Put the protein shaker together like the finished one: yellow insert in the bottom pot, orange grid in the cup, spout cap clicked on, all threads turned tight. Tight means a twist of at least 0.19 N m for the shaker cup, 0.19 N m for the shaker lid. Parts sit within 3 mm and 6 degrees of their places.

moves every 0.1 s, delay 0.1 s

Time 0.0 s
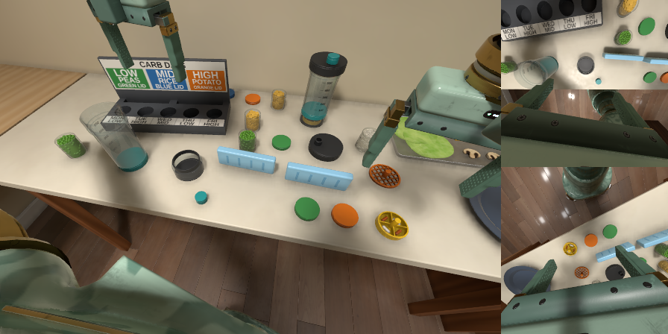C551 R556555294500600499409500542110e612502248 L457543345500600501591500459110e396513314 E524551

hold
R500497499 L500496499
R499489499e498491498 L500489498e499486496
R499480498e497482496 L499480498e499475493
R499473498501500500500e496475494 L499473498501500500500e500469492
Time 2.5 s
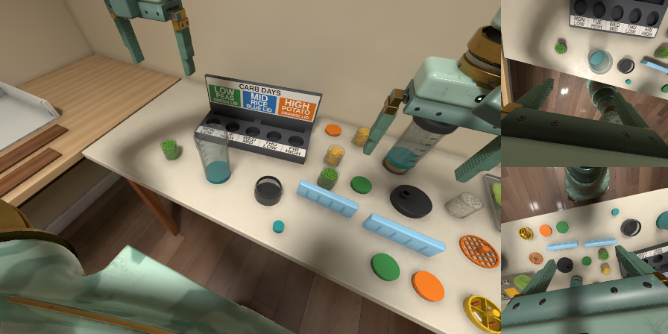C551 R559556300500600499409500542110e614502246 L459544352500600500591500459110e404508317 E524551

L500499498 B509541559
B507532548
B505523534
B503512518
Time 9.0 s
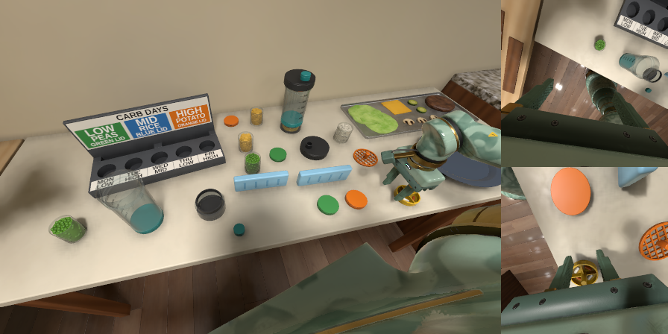C551 R602625331500600499482501598044e631548269 L384544278500600500590500544110e372508209 E474551

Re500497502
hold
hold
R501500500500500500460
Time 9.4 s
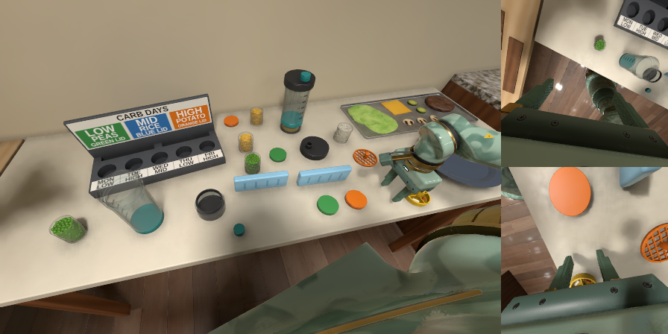C551 R602626331500600499482501598044e631547270 L384544278500600500590500544110e372509209 E474551

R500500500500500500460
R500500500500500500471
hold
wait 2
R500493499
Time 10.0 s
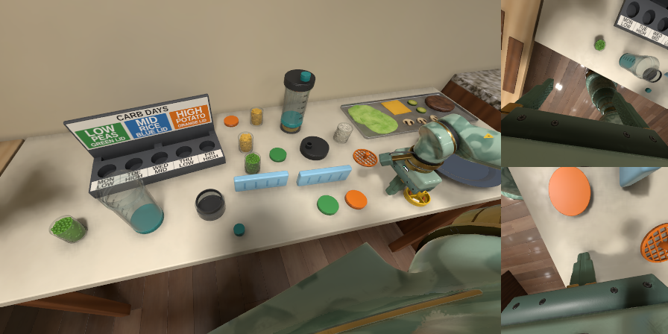C551 R602627331500600499482501598000e631547270 L384544278500600500590500544110e372509209 E474551

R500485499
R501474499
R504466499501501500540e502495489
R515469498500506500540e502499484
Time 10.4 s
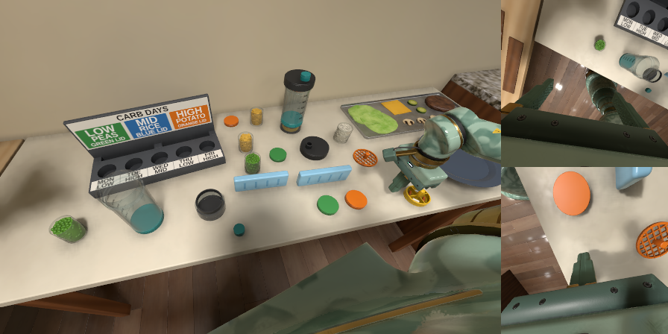C551 R602621331500600500482500598000e632545269 L384544278500600500590500544110e372509209 E474551

R528477496500511500529
R537488495500514500500
R539495494500515500500
R531498496500512500500
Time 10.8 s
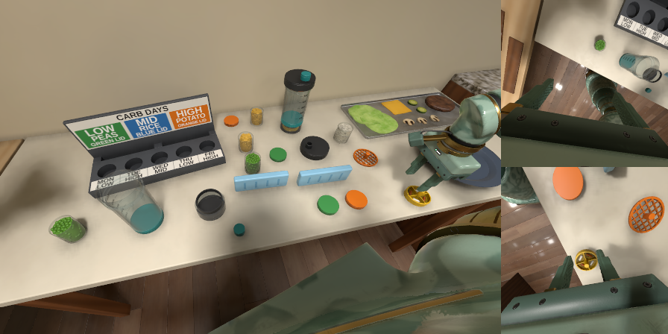C551 R612611330500600500495500600044e632545261 L384544278500600500590500544110e372508209 E474551

R520499497500508500500
R509500499
R503500499e500503499
Re500503500
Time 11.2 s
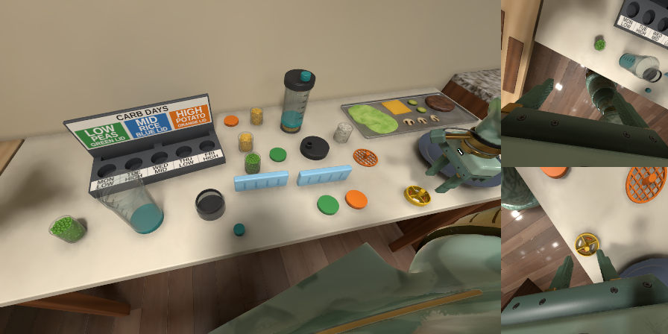C551 R621610328500600500508500600044e632544258 L384544278500600500590500544110e372508209 E474551

hold
R501501500
R502508503499500499500
R503517505
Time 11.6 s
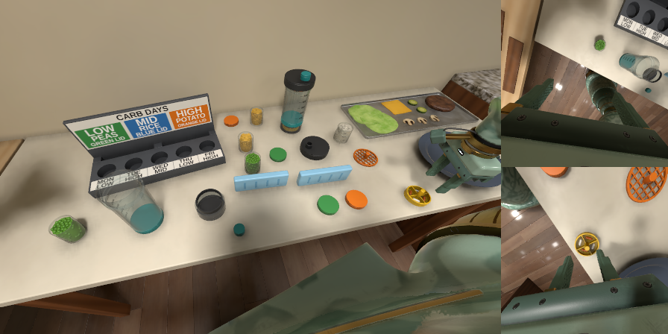C551 R622610328500600500508500600044e632545258 L384544278500600500590500544110e372508209 E474551

R503525504e499508506
R501529501e498512504
R500526500
R500519500
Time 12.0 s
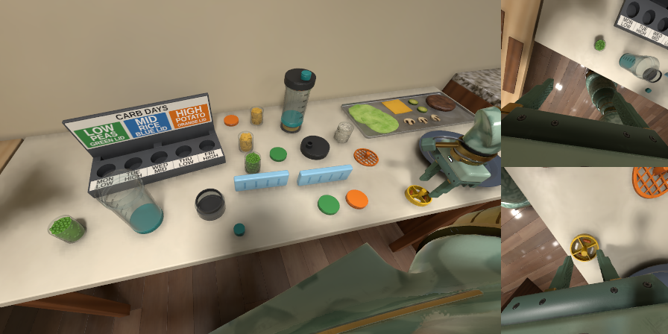C551 R623619329501600499508501600044e632547261 L384543278500600500590500544110e372508209 E474551

R501512499
R500506500
hold
hold
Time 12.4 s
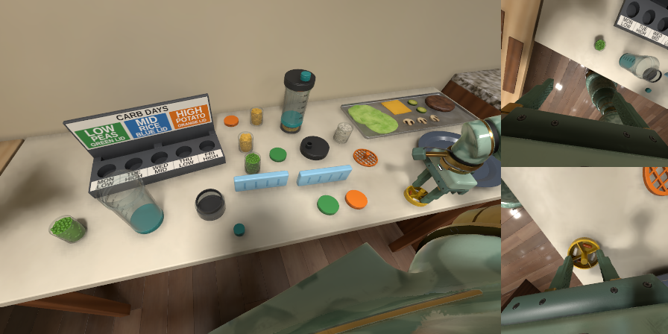C551 R623626330501600499508501600044e632549262 L384544278500600500590500544110e372509209 E474551

hold
R500500500500500500460
R500500500500500500460
R500499500500500500473
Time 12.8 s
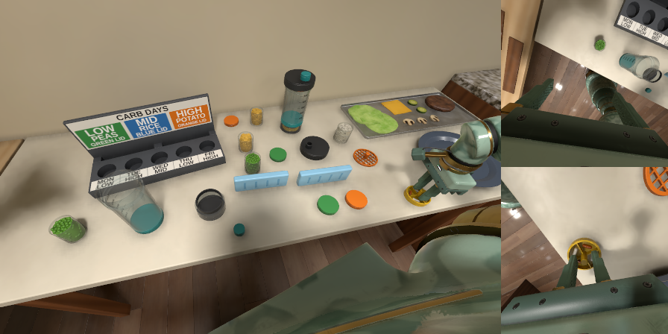C551 R623626330501600499508501600013e632549262 L384544278500600500590500544110e372508209 E474551

hold
hold
R500500499
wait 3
R500491500
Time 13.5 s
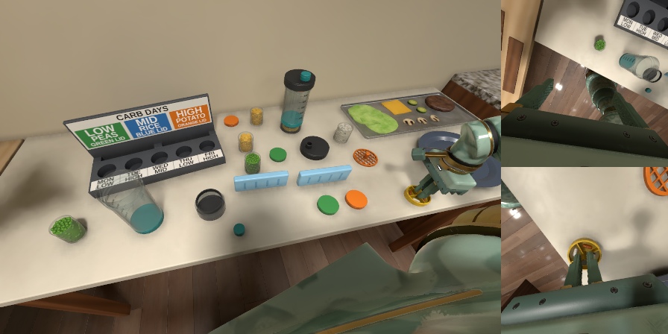C551 R623626330501600499508501600011e632549262 L384544278500600500590500544110e372508209 E474551

R498480500
R492466500e502491495
R484455501e502490497
R472455502e502490502
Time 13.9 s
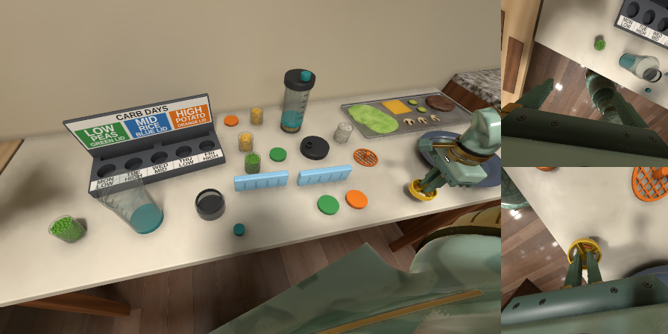C551 R621615330501600500508500600011e632546261 L384543278500600500590500544110e372508209 E474551

R460462502e501492510
R450473503e501495517
R445481504500500501500e498497526
R443486504e497498530
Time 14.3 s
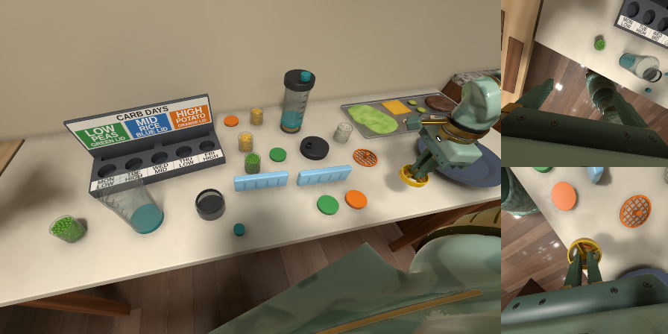C551 R603602331501600500508500600011e632543265 L384544278500600500590500544110e372508209 E474551

R442487504e494497537
R442488503e491495542
R441487504e488492546
R441487504
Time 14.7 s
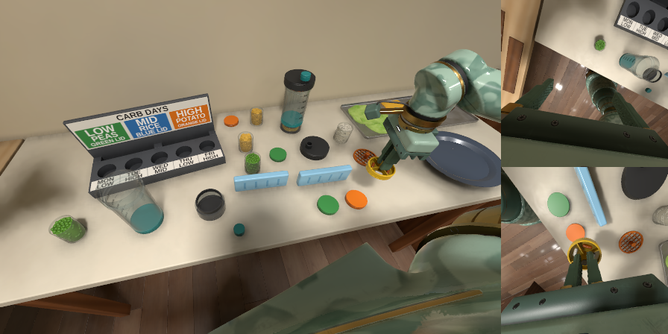C551 R580596333501600500508500600011e630542279 L384544278500600500590500544110e372508209 E474551

R441488503
R442489502
R441490502
R441492500
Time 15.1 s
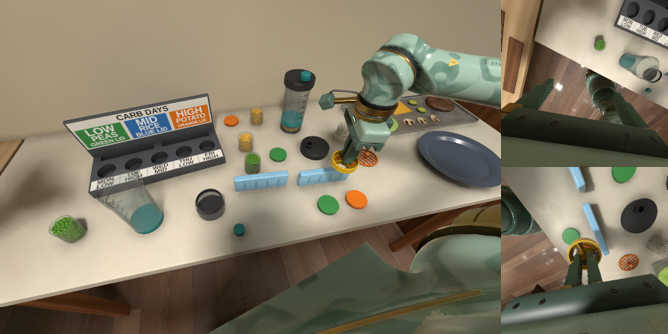C551 R556591334502600500508500600011e622536300 L384544278500600500590500544110e372508209 E474551

R440495499
R440499496500500502500e454485542
R440502494
R441505492
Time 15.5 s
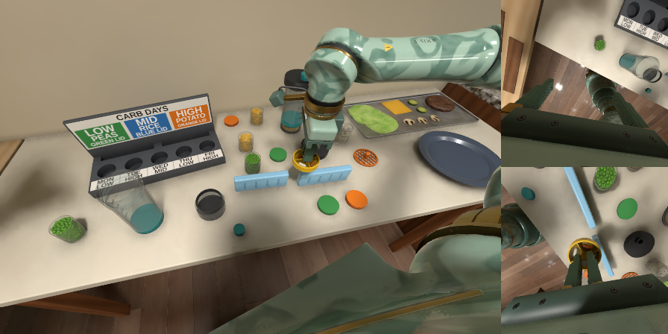C551 R532590333501600499508500600011e604529320 L384544278499600500590500544110e372508209 E474551

R442508490
R443512488
R444515486
R445519483
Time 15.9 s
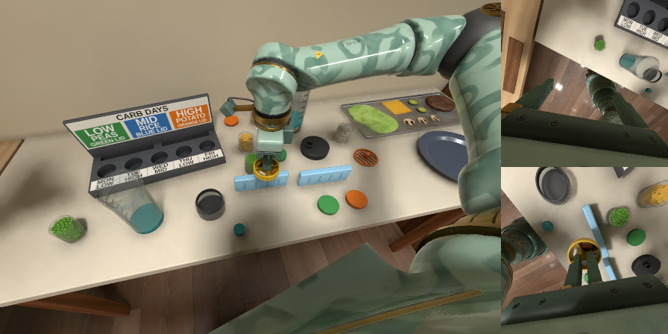C551 R508594329501600500508500600011e581528333 L384543278500600500590500544110e372508209 E474551

R447521482
R450523481
R454524481
R465520485500500501500
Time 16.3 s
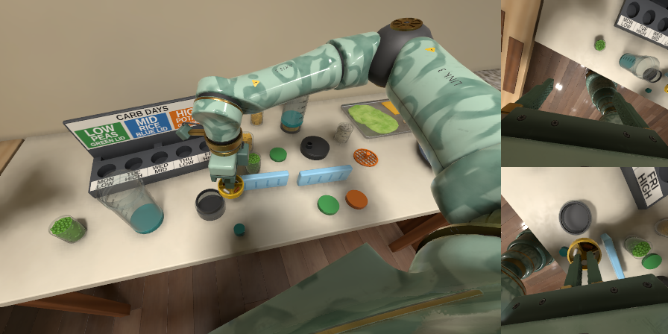C551 R487603322501600500508500600011e558533338 L384544278500600500590500544110e372508209 E474551

R477513490
R489506495
hold
hold
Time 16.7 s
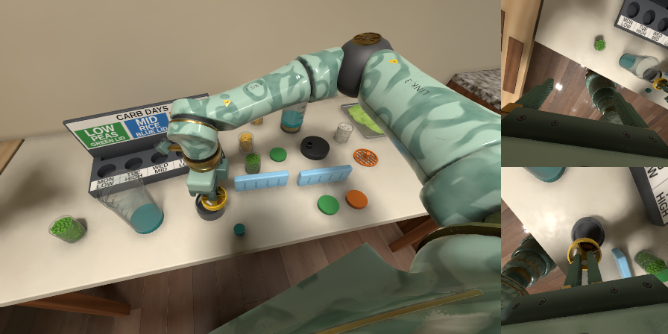C551 R478608319501600500508500600011e546538338 L384544278500600500590500544110e372508209 E474551

hold
R494503505
R488506510
R487508510
R490508507
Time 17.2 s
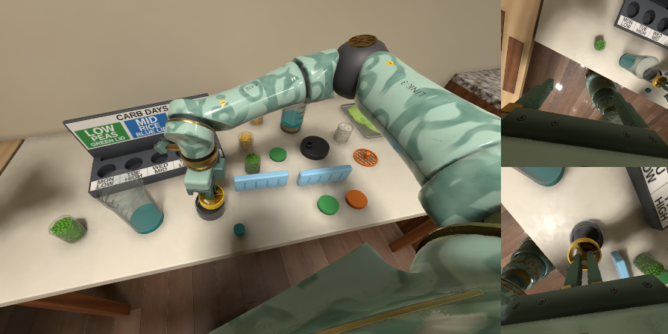C551 R476609321501600499508500600011e544539337 L384543278500600500590500544110e372508209 E474551

R496510503
R499512501
R500515500
R500517500
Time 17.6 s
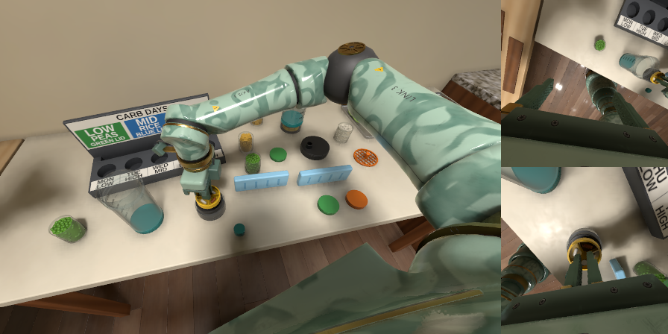C551 R473614323501600500508500600011e542541337 L384544278500600500590500544110e372508209 E474551

R500521499
R500522499
R501518500
R501511500
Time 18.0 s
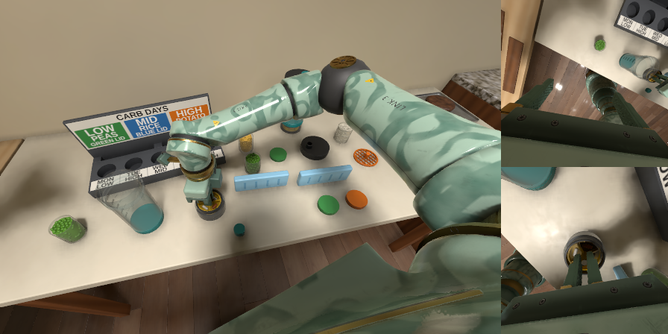C551 R473622323501600500508500600011e541546336 L384544278500600500590500544110e372508209 E474551

R501505500
R500501500
hold
hold
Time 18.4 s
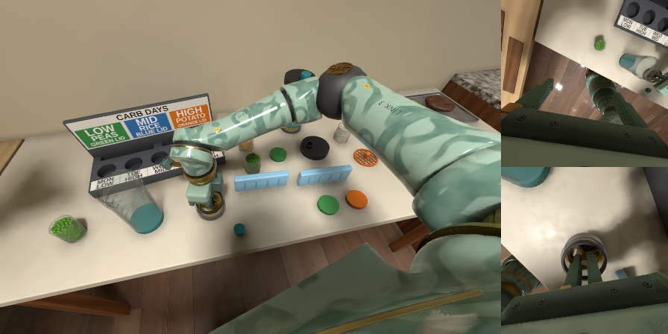C551 R473625323501600500508500600011e540548336 L384544278500600500590500544110e372508209 E474551

R500501500500500501511
hold
hold
hold
